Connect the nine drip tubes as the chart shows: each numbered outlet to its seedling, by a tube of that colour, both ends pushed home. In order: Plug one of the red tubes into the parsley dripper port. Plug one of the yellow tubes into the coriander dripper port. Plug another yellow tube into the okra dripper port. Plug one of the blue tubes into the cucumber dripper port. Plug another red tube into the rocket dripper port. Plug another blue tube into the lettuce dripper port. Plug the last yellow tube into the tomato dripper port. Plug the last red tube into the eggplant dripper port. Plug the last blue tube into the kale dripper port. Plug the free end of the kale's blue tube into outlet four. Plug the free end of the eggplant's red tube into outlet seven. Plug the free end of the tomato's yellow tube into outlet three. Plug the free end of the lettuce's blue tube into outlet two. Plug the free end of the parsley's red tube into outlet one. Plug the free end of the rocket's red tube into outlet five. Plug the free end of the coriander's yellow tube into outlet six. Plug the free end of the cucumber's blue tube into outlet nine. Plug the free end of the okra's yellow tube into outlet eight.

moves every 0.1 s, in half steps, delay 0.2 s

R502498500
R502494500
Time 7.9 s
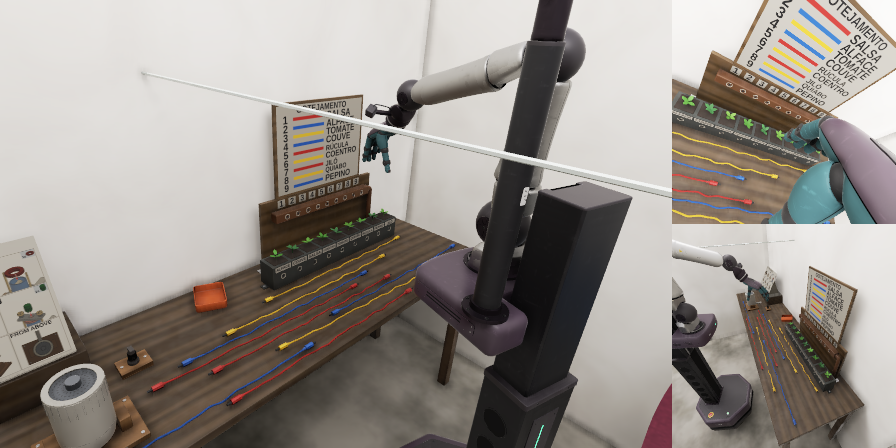C526 R530590537500600500454500589096t515488623i521606624m504606625r487607622l472604602e597511447

R502480500e500482500
R502468500e500466500
R504460500e500456500
R504470500e500466500
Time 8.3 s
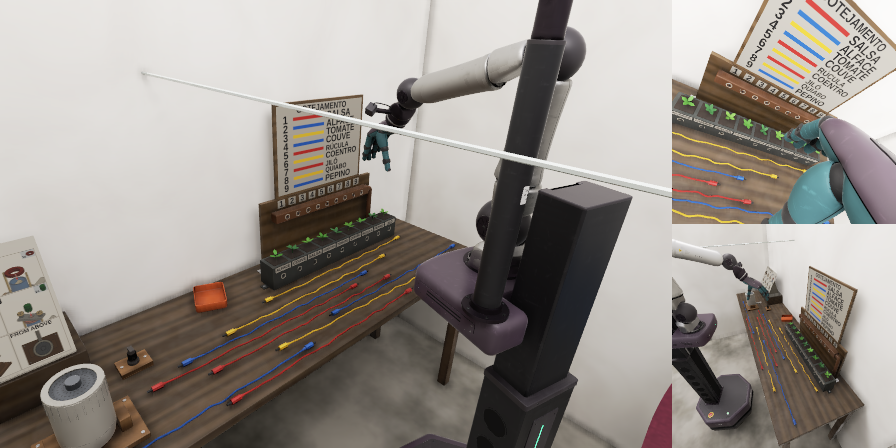C526 R530588537500600500454500589096t515488623i521606624m504606625r487607622l472604602e597509447

hold
hold
hold
hold
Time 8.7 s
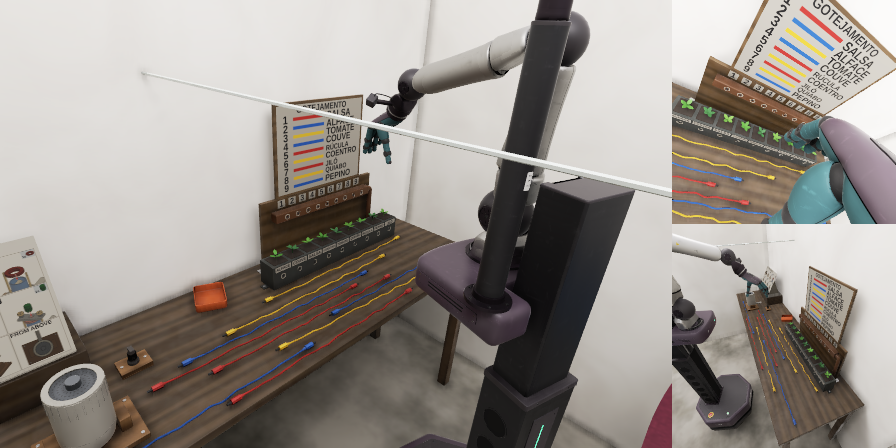C526 R530584537500600500454500589096t515488623i521606624m504606625r487607622l472604602e597505447

Ri499500500m500495500r500499500
Ri497500500m500471496r500482501l500495503
Ri495500500m501446477r501452490l503467506
Ri495500500m502446460r502437461l507440489
Rm502467455r502454449l507441460
Rm501489470r502480458l502468454
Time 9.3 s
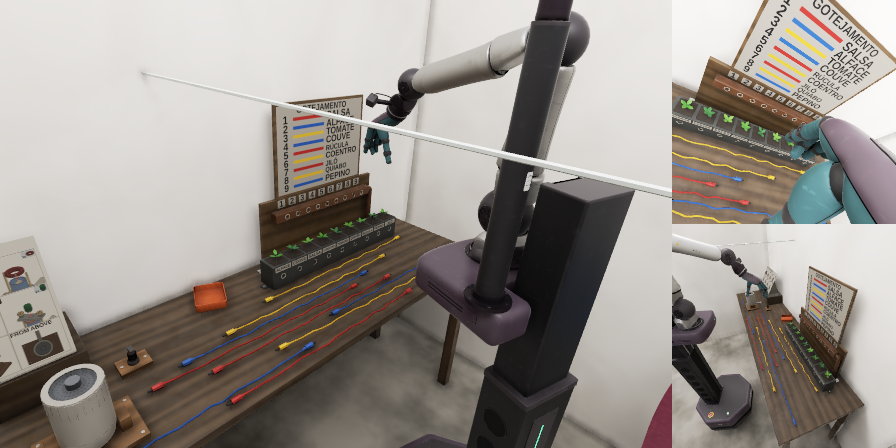C526 R530584537500600500454500589082t515488623i517605624m505564614r488573619l474585609e597505447

Rm500499488r501497482l501494468
Rm500499496l501501491
Rr500501496l501501496
Rr500501496
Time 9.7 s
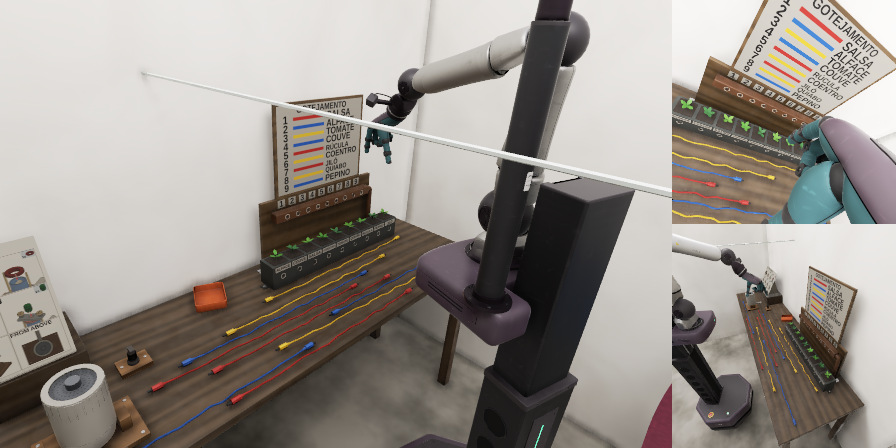C526 R530584537500600500454500589072t515488623i515605624m506544576r490539570l478539562e597505447

Rr500500498l500500498
R502502498498502500500r500500499l500500499
R502510498494506503500r500500499
R502522498486512505500
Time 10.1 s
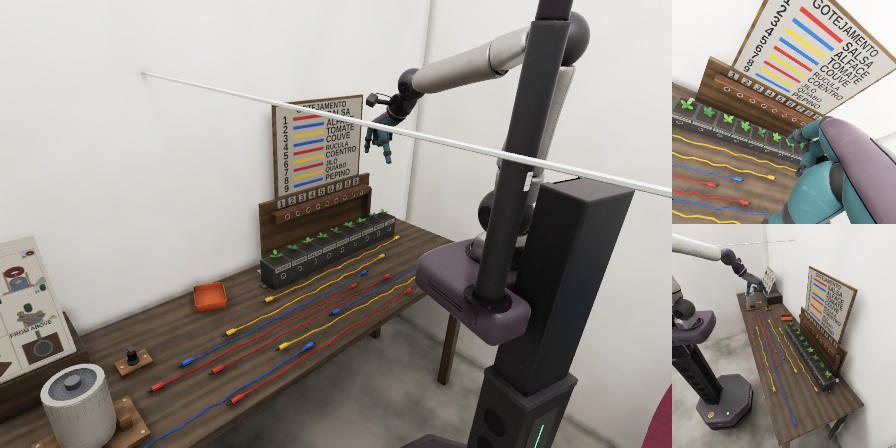C526 R530584537500600500454500589072t515488623i515605624m506543574r490540567l479539560e597505447

R502538496477520508500
R499554494467530509500
R499568490459540510500
R499582484453550508500e464502562
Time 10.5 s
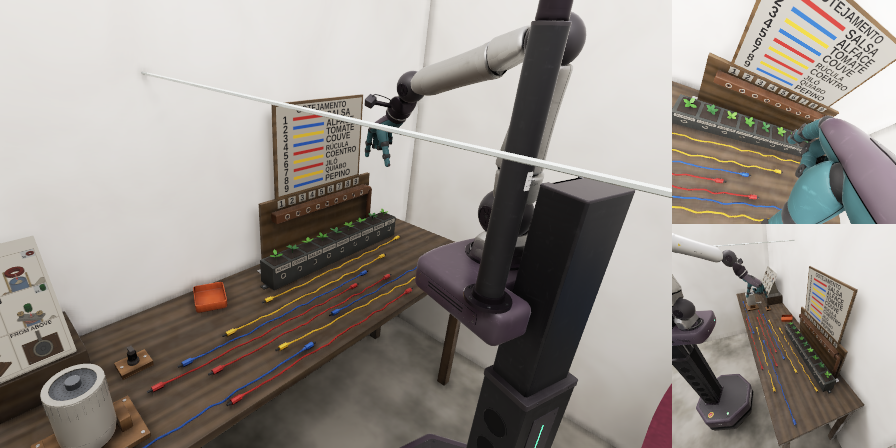C526 R530588536497600491462507592072t515488623i515605624m506543574r490540566l479539560e595505452

R500594480446558507500e452506567
R500604474442568501500e440510572
R503612470439576496500e429516575
R509618465441584487500e416524574
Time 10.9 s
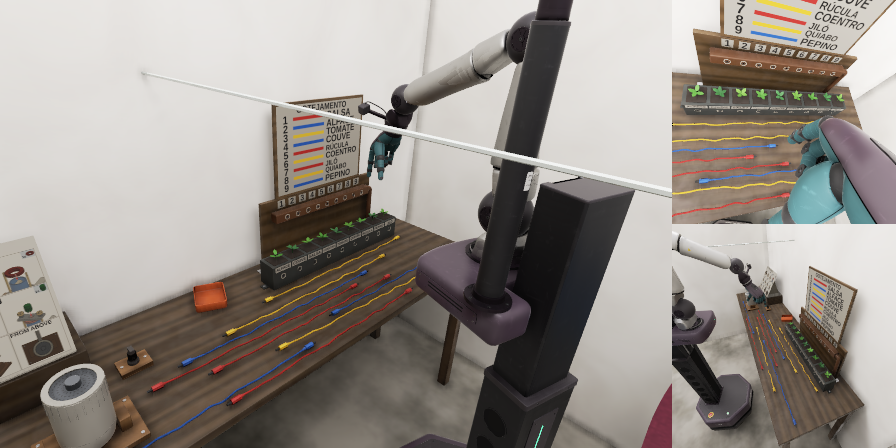C526 R529603532485592465489534594072t515488623i515605624m506543574r490540566l479539560e588505463

R514620460442592479500e404532569
R520620456445598469500e393542562
R526618455452602460500e382550553
R534614455459602452500e375560542
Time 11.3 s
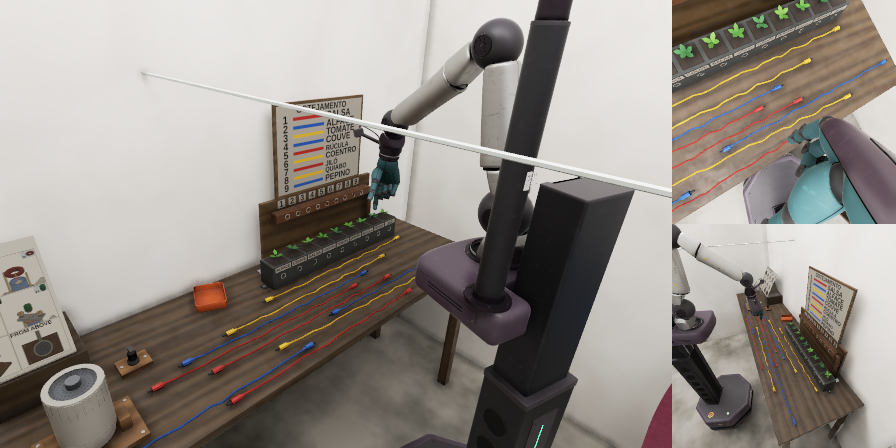C526 R529623525467578446537563569072t515488623i515605624m506543574r490540566l479539560e573510475

R542608456469602445500e372570526
R550598459478602438500e370578510
R555586465490600433500e371586496
R556572473500596430500e374592482
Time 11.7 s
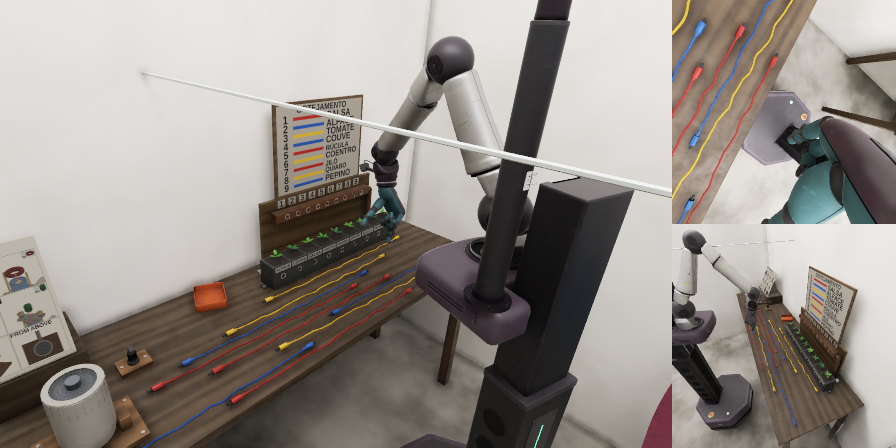C526 R534643518457576452582556516072t515488623i515605624m506543574r490540566l479539560e551521481

R556558479507590429500e383596469
R553544483516584432500e392598458
R549532487522576436500e405598449
R541522492527570441500e416596443
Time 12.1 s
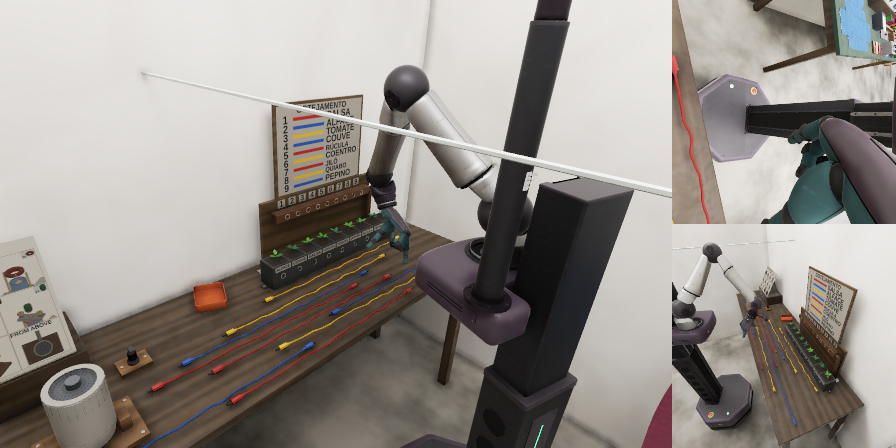C526 R544656514471592473591518463072t515488623i515605624m506543574r490540566l479539560e530537477

R536512497529562445500e428596442
R528504499532554451500e442586441
R522500500530546459500e452580442
R514498501529538465500e463570447
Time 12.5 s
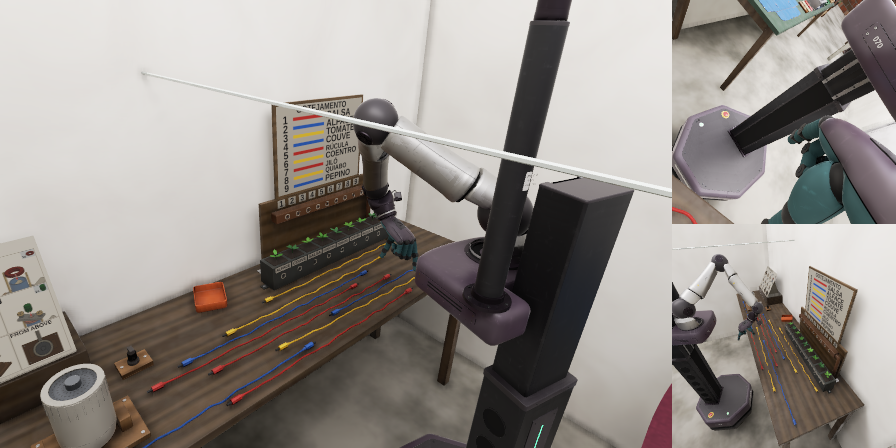C526 R552660514499600495571497430072t515488623i515605624m506543574r490540566l479539560e517553467

R510496501526532474500e472560454
R506494501522524480500e480550462
R506496501517518484500
R504496500511512491500
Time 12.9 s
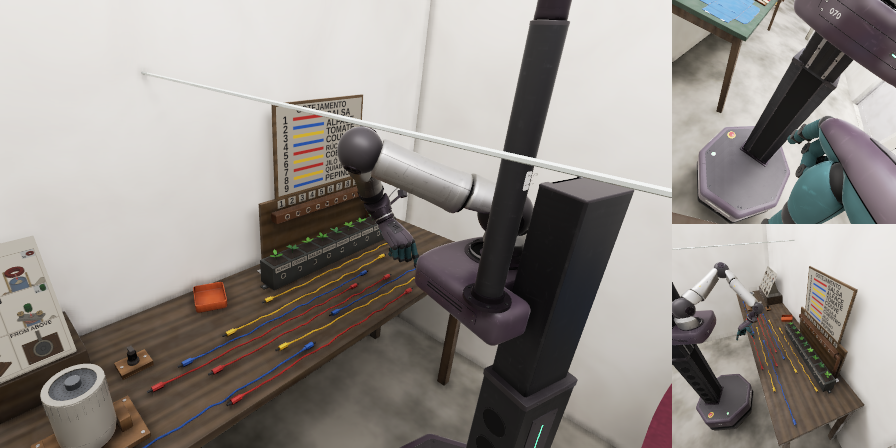C526 R555659515520598509553497415072t515488623i515605624m506543574r490540566l479539560e512564459

R504498500506506495500
hold
hold
hold
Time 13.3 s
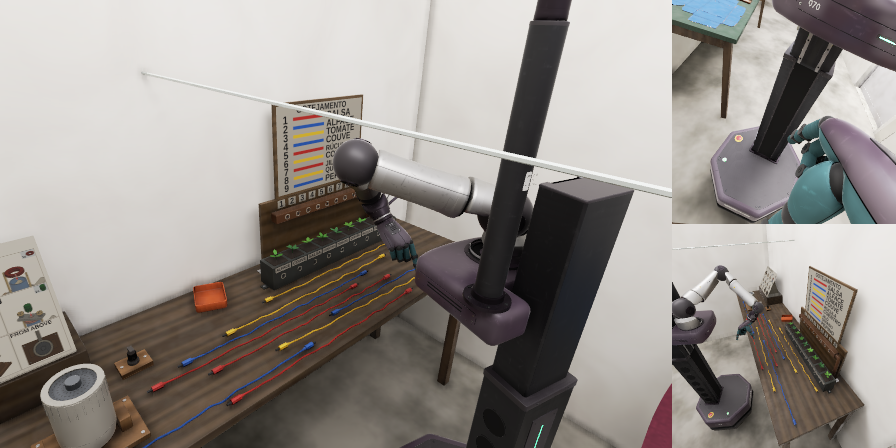C526 R555659515526596514547500412072t515488623i515605624m506543574r490540566l479539560e511567457

hold
hold
R504498500
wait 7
B502499502
B509495513
B521489530
B534483547
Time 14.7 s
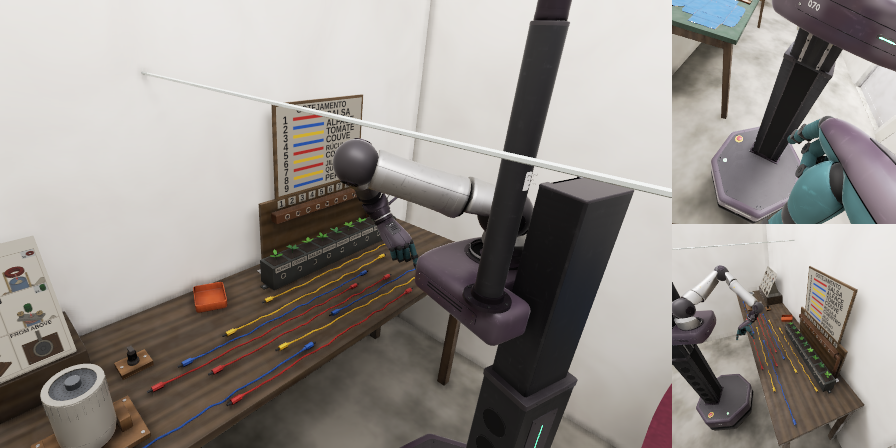C526 R555659515526595514547500412072t515488623i515605624m506543574r490540566l479539560e511567457

B542480558
B545479562
B542480559
B535483550
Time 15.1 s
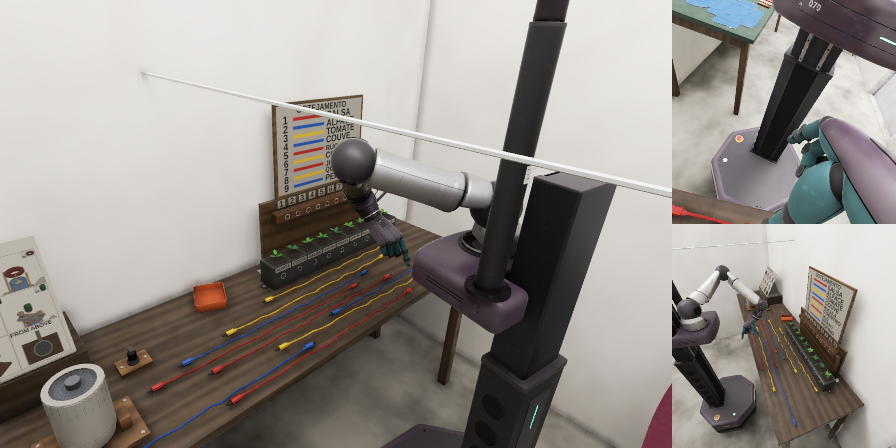C526 R544659525524596518560500420072t515488623i515605624m506543574r490540566l479539560e508567461

R504498496 B523488534
B510495516
hold
hold
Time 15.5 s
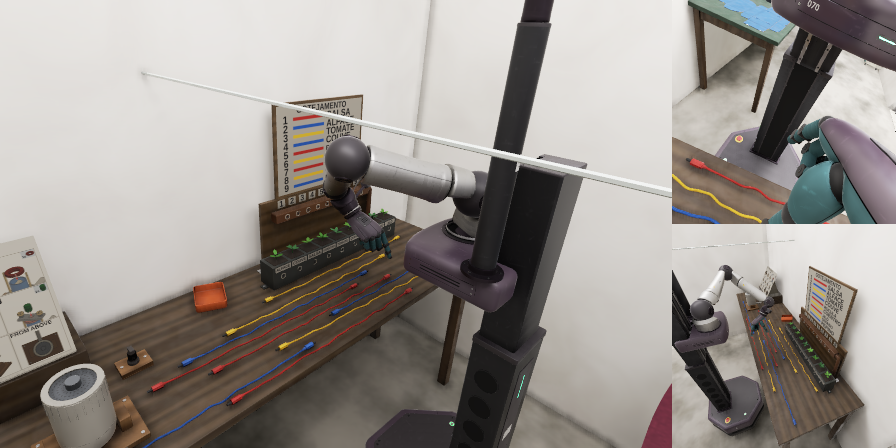C526 R533659531522595520570500428072t515488623i515605624m506543574r490540566l479539560e506566462

hold
hold
hold
hold
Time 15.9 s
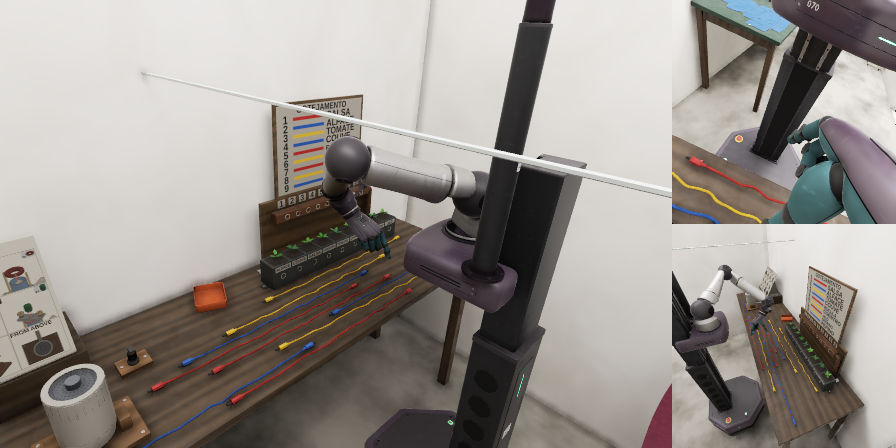C526 R533659530521595521570500428072t515488623i515605624m506543574r490540566l479539560e506567462

hold
hold
hold
hold
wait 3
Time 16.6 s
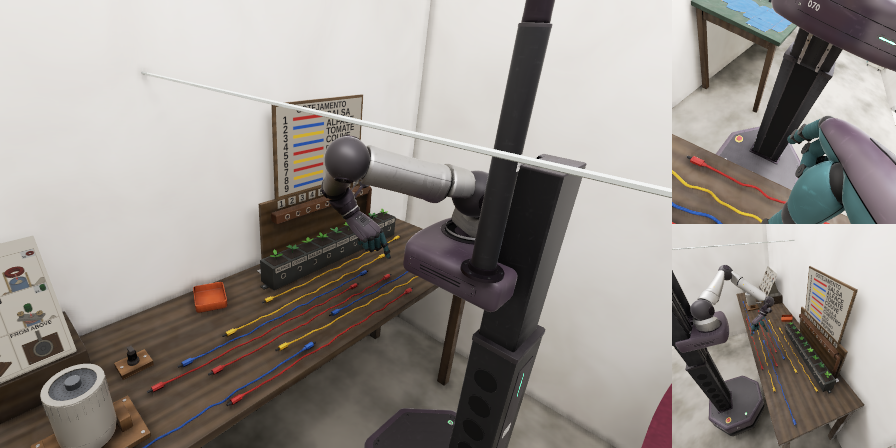C526 R533659531521595521570500428072t515488623i515605624m506543574r490540566l479539560e506567462

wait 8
R491498513t500508502i500486502
R477498528t500512501i500483498
R456498550t500512501i500484496
R442504568t500510498i500488486
R433524577t500509494i501488485
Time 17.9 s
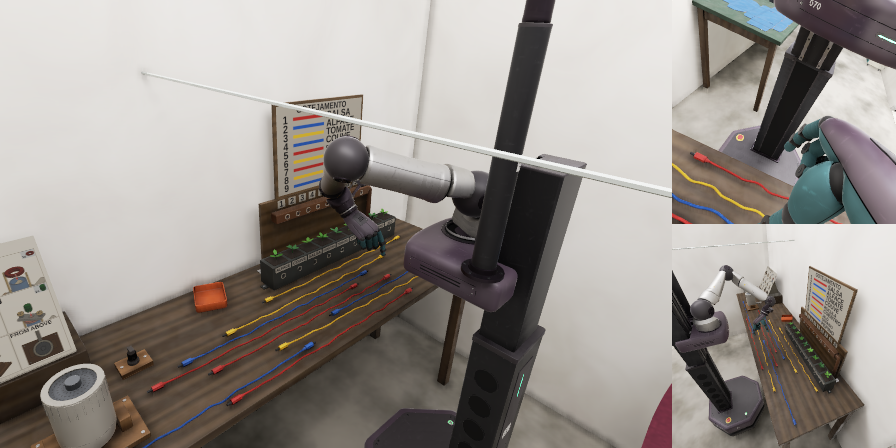C526 R529659535521595521570500428052t515499625i515588623m506543574r490540566l479539560e505568466

R433548579t500512486i501489488
R446580563t500511484i501490495e480574570
R462604546t501511488i501491499e484588562
R480622524t501512494i501495500
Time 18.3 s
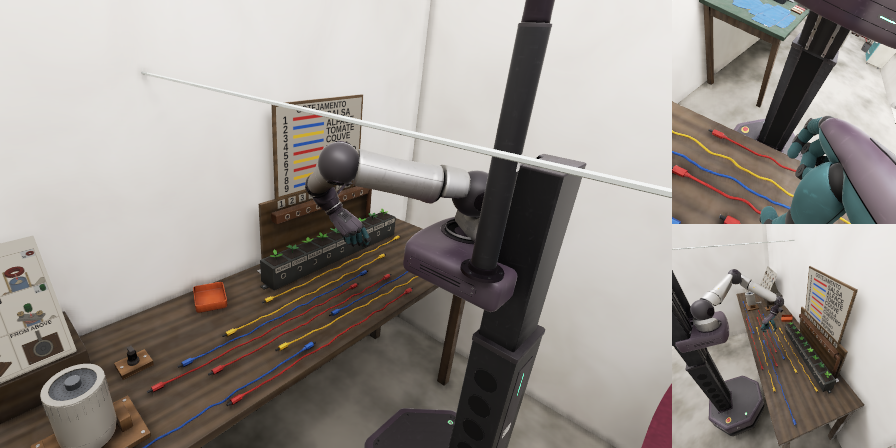C526 R518666548522595521569500428031t516513613i516574608m506543574r490540566l479539560e501576480

R493628513t501511498i500495500
R500626504t501509499i500498500
R504616502t500501499i501494498m500500499r500500499l500500499
R504596500t500498500i500498500m500501500r500501500l501500500
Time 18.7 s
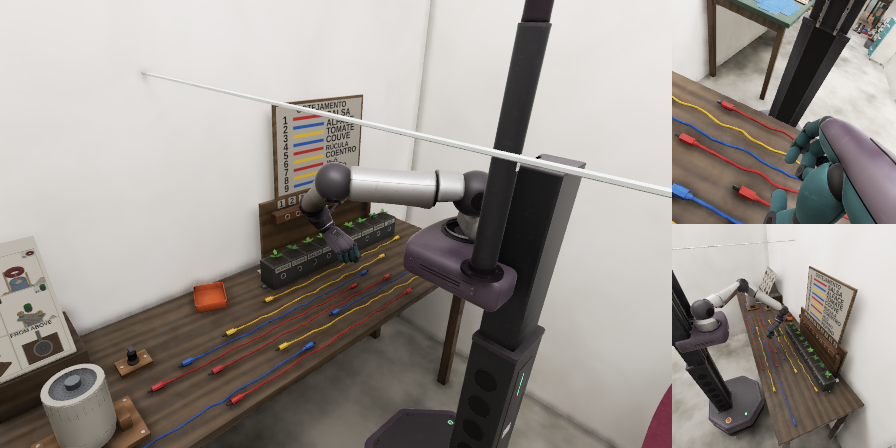C526 R515687551522595520569499428015t517525607i517567608m506543574r490540566l479539560e500591487

R504574500t500501500r500500501e505552514
R502548500m500500501r500500501l500500501
R504528500t500504500i500499500
Rt501508497i502491496m500500498r500500498l500500499
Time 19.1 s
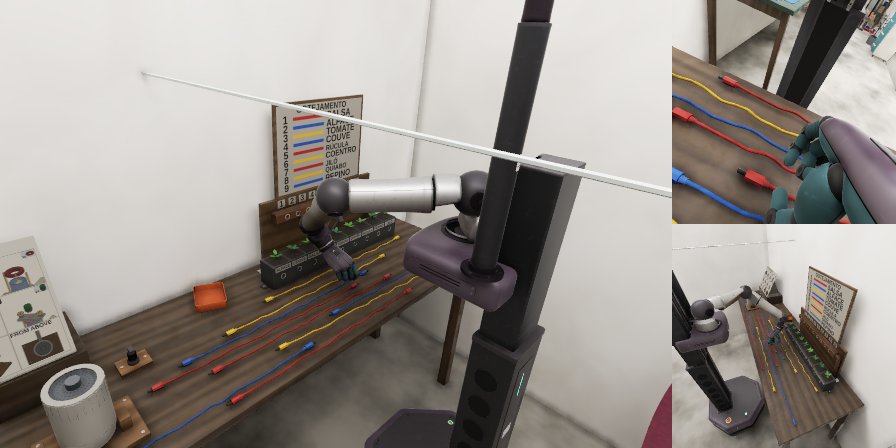C526 R515702551522595521570500428014t517526607i517566608m506544574r490540567l479539560e501601491

Rt500501500i500499500m500501500r500500499l500499500
Rm500501500
R502498500i499505502m500500501
hold
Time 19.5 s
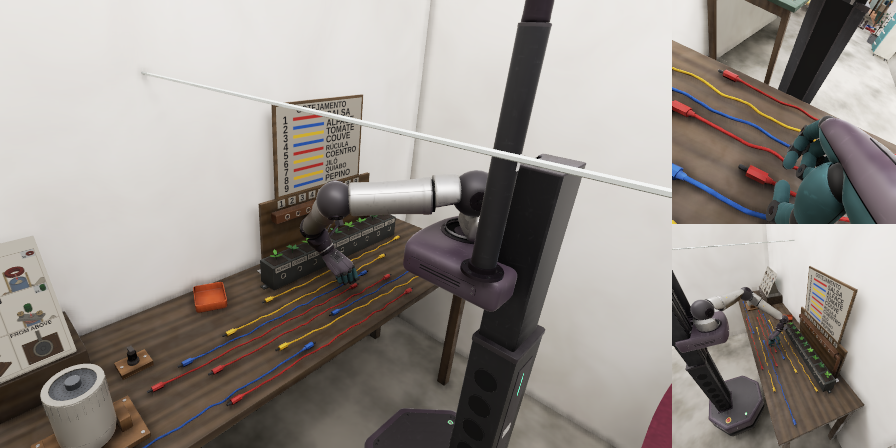C526 R515703551521595521570500428009t517530606i518563607m506544574r490540566l479539560e501602491

Rl500501500
R506506503500502500500
R517522508500504500500
R525536514502506500500
R528544516502506500500
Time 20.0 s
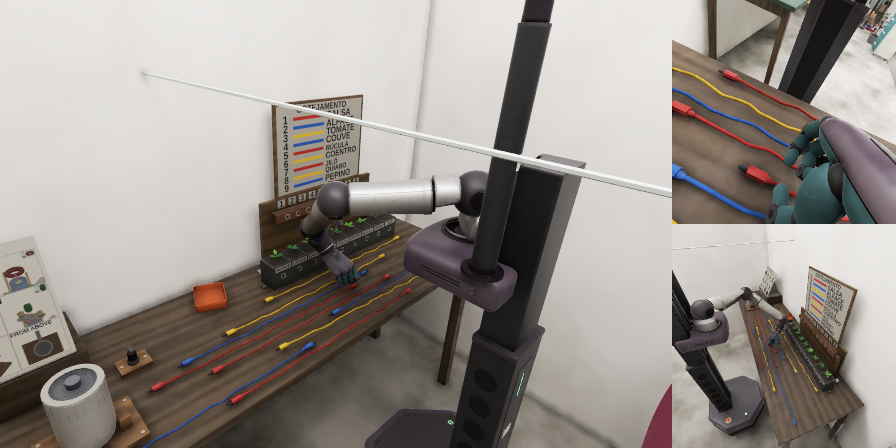C526 R515704552522595521569500428011t517528606i518565608m506544574r490540566l478539560e501603492

R521544512
R513538507
R508528503500502502500
hold
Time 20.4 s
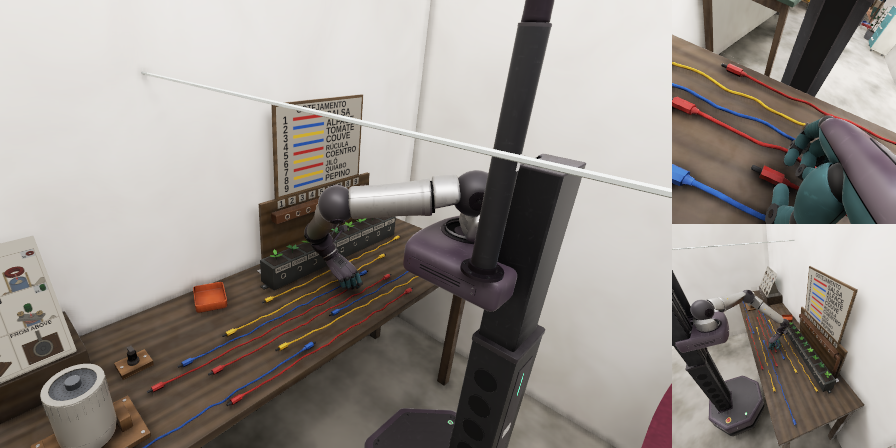C526 R519711554523595521567500426011t517528606i518565608m506544574r490540566l478539560e503608496

R502506500
hold
Rt501505500i501495500
hold
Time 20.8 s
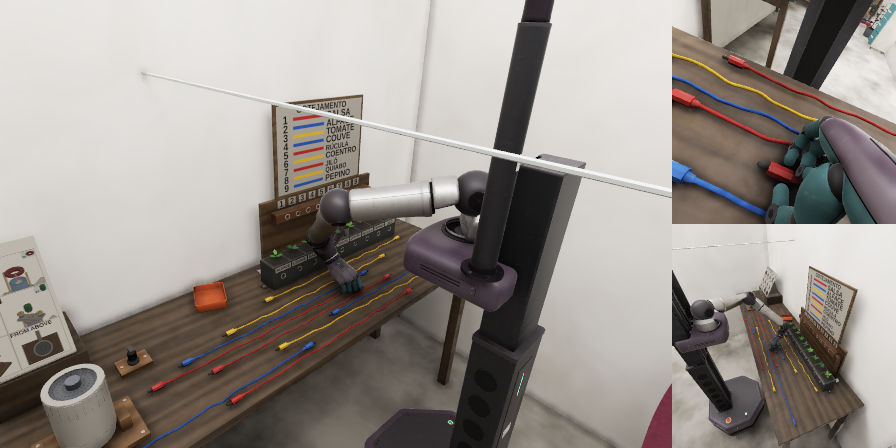C526 R519714554522595521566501425011t517528606i518565608m506544574r490540566l478539560e503609497

Ri500495500
Rt500503500i500495500
Ri500495500
Rt500501498i501496498
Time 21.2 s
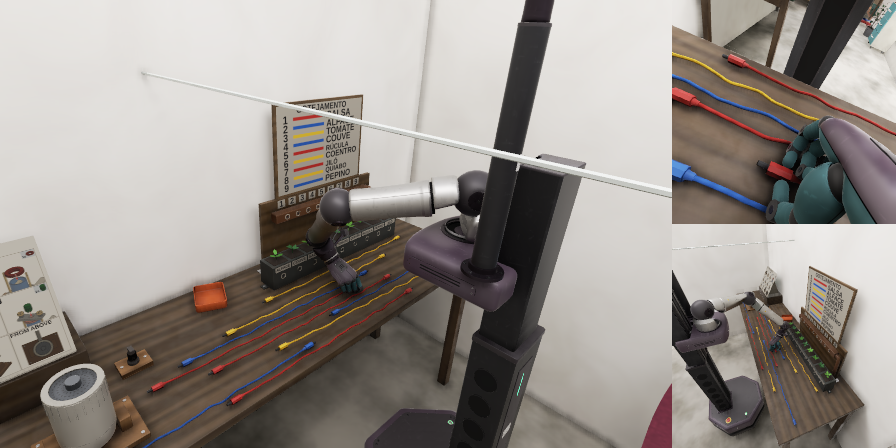C526 R519714554522595521566501425005t518532607i518561608m506544574r490540566l478539560e503609497

Rt501512493i503487492m500500498r500500498l501500498
Rt502521487i504480486m500500497r500500497
Rt503523486i504479485m500500497l501500497
Rt503522487m500500497r500500497
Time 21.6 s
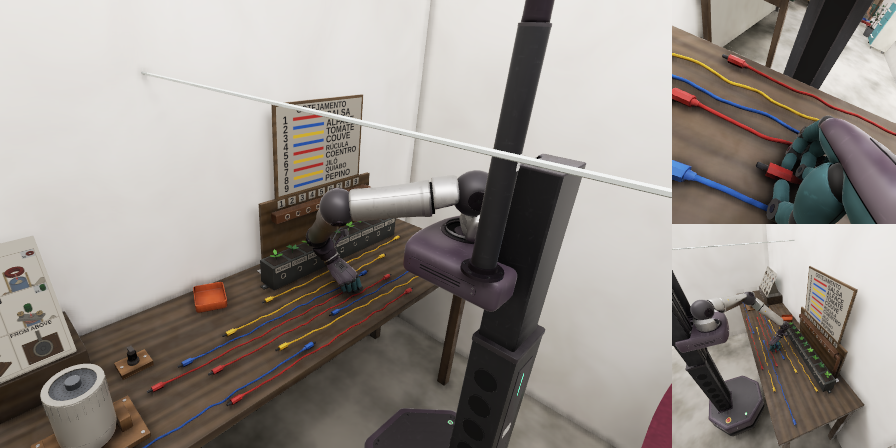C526 R519714554522595521566501425002t518533605i521557607m506544573r490540565l479539559e503609497

Ri503479486m500500497r500500497l501500497
Rm500500497
Rt504522487m500500497r500500497l500500498
Rt504522486m500500497l500500498
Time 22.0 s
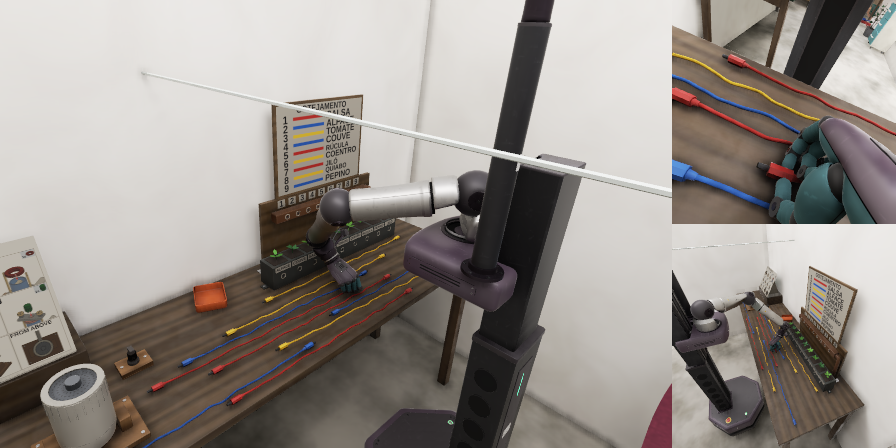C526 R519714554522595521566501425001t517535606i519557607m506544569r490540561l479539556e503609497

hold
Rm500500497r500501498l500501498
R502496500
R502482500500496500500
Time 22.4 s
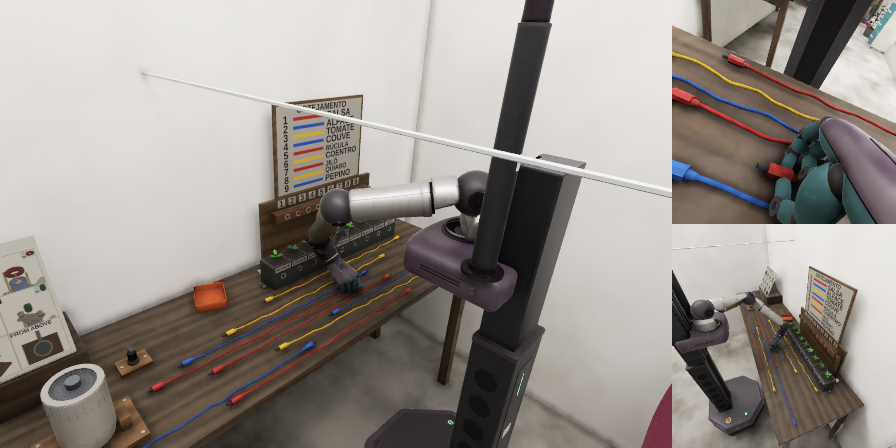C526 R519714554522595521566501425001t517535606i519557608m506544565r491540558l479540553e503609497

R502468500500492500500i504478485m500501498r499501499l500501499
R498456502500478498500e492480461
R494454505502464498500
R489456507504450496500r500501499l500501499
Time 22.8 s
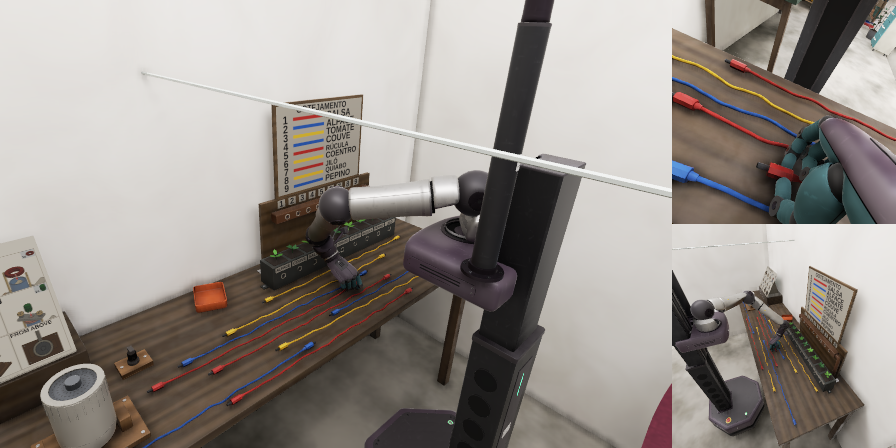C526 R519710554521595522570501429001t517535606i519557608m506545563r490541557l478541552e502607494

R483462512504440496500
R473470517506434497500
R468478521506432497500
R462486524506432497500
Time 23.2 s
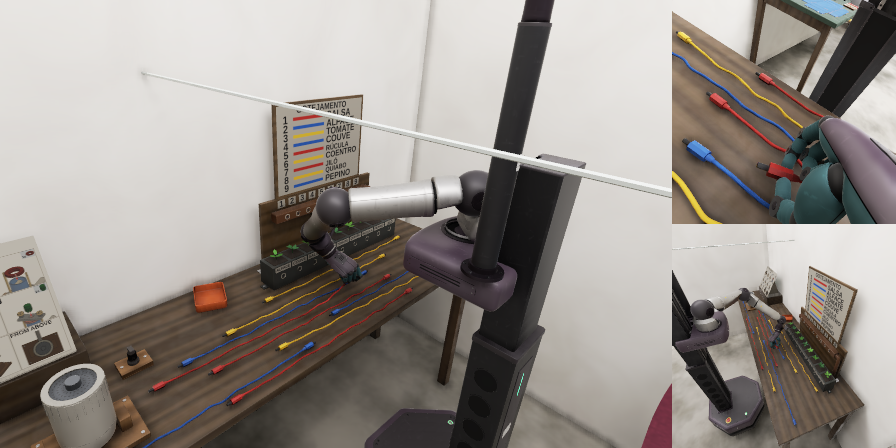C526 R516703556514595529590500456002t517535606i519557608m506545562r490542556l478542551e501604482

R460490526506432497500
R458494528506432499500e507514447
R457496530506430499500e509514447
R457498530506430499500e510512453
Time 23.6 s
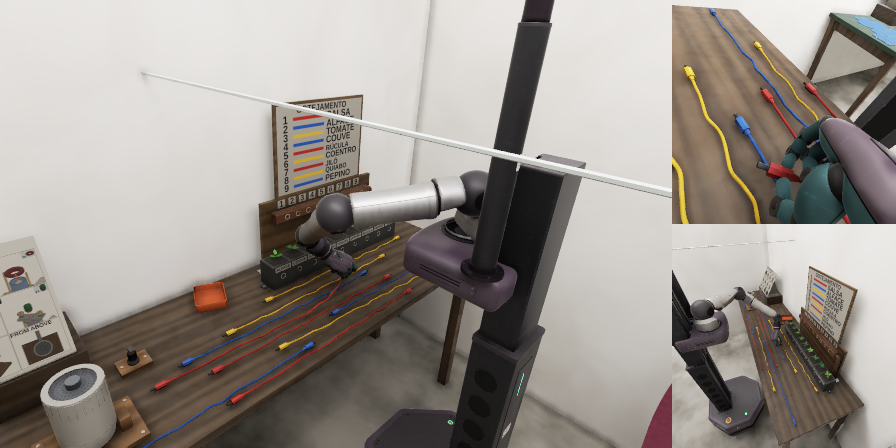C526 R508702561502593536600500495002t517535606i519557608m506545562r490542556l478542551e502605472

R457500530506430501500e508508461
R459504530506432501500
R461508530504434502500
R469512529504440502500
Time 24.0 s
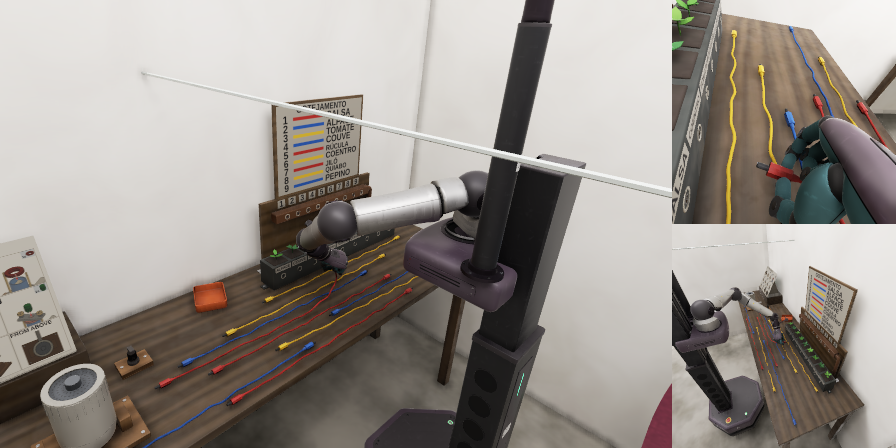C526 R500702567487592536593500536002t517535606i519557608m506545562r490542556l478542551e503606466

R476514526504448504500
R484512520504462504500
R491508513502476502500
R497504506500486502500
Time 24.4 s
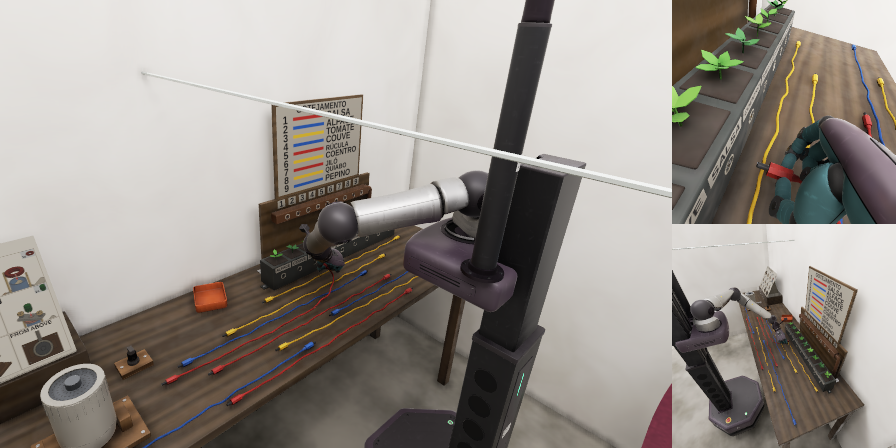C526 R494704571475591532577499564002t517535606i519557608m506545562r490542556l478542551e503606466

hold
hold
hold
hold
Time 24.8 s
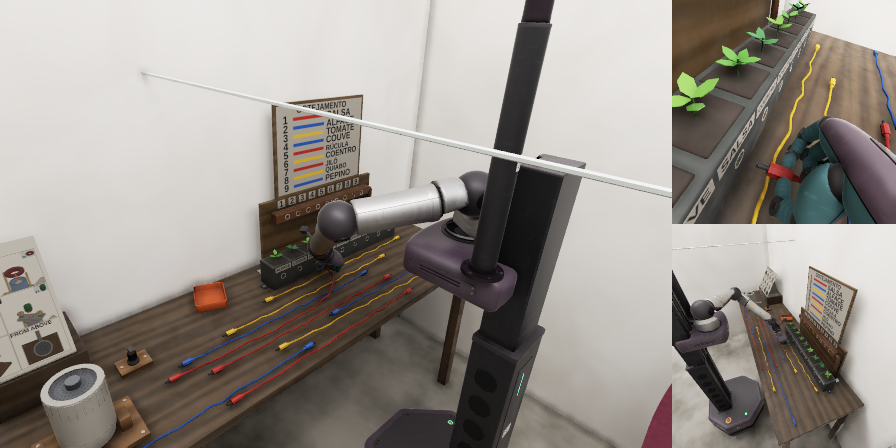C526 R493705572472591530573500568002t517535606i519557608m506545562r490542556l478542551e503606467

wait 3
R498498502498502496500
R496498504493504495500
R491496509489508491500
R489496511487510487500
R489496513485508487500
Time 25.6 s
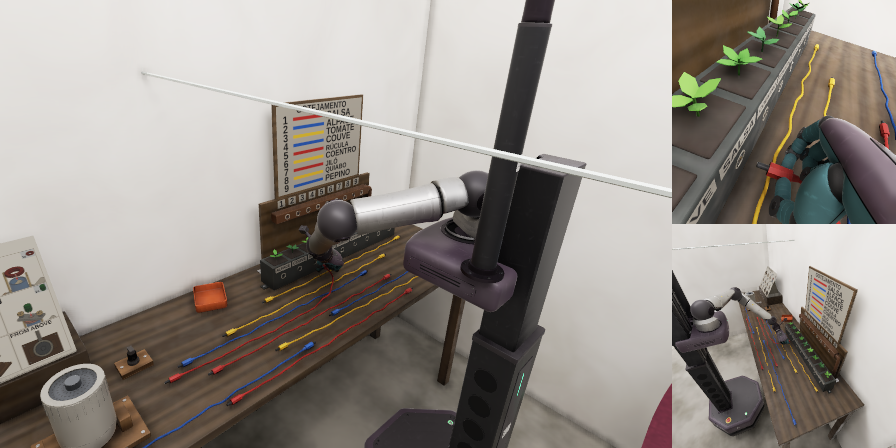C526 R493705572475592529574500567002t517535606i519557608m506545562r490542556l478542551e502605469

R489498513487506489500
R489498513491504495500
R489498513
R491498511
